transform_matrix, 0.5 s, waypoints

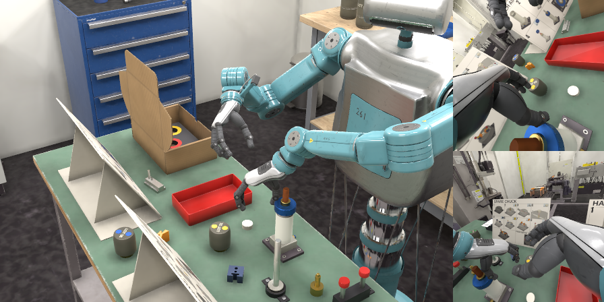R 501 -107 267, -7 75 -65, 100 9 0, 60, tips 15 9 124, 21 84 126, 4 84 125. L 501 -5 149, -1 0 -100, -87 49 1, 66, tips 25 -9 124, 21 -89 126, 4 -89 125. Base. Camera 1166 972 1049, -43 -73 -53, -86 51 -1
right matrix: -0.057 0.996 -0.071 0.501 0.652 0.091 0.753 -0.107 0.756 -0.003 -0.654 0.267; gripper: 0.060; thumb: 0.015 0.009 0.124; index: 0.021 0.084 0.126; middle: 0.004 0.084 0.125
left matrix: -0.488 -0.873 -0.005 0.501 -0.873 0.488 0.001 -0.005 0.002 0.005 -1.000 0.149; gripper: 0.066; thumb: 0.025 -0.009 0.124; index: 0.021 -0.089 0.126; middle: 0.004 -0.089 0.125
base: 0.000 0.000 0.000

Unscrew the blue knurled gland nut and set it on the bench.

right matrix: -0.057 0.996 -0.071 0.501 0.652 0.091 0.753 -0.106 0.756 -0.004 -0.655 0.266; thumb: 0.015 0.010 0.125
left matrix: -0.419 -0.908 -0.011 0.498 -0.908 0.419 0.003 0.038 0.002 0.011 -1.000 0.148; gripper: 0.051; thumb: 0.015 -0.016 0.124; index: 0.021 -0.080 0.126; middle: 0.004 -0.079 0.125
